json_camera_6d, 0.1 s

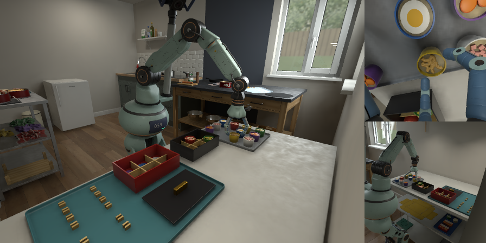R 279 53 947, -1 93 38, -1 38 -93, 113, tips 0 -111 126, 35 21 146, -36 21 146. Base. Camera 1194, 0 -94 -33
{"arm": {"position": [0.279, 0.053, 0.947], "rotation": [1.000, 0.009, -0.006, -0.009, 0.379, -0.925], "gripper": 0.113, "thumb": [0.000, -0.111, 0.126], "index": [0.035, 0.021, 0.146], "middle": [-0.036, 0.021, 0.146]}, "base": [0.000, 0.000, 0.000]}

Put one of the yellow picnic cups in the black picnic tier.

{"arm": {"position": [0.279, 0.057, 0.948], "rotation": [1.000, 0.007, -0.007, -0.009, 0.379, -0.926], "gripper": 0.113, "thumb": [0.000, -0.112, 0.126], "index": [0.035, 0.021, 0.146], "middle": [-0.036, 0.021, 0.146]}, "base": [0.000, 0.000, 0.000]}
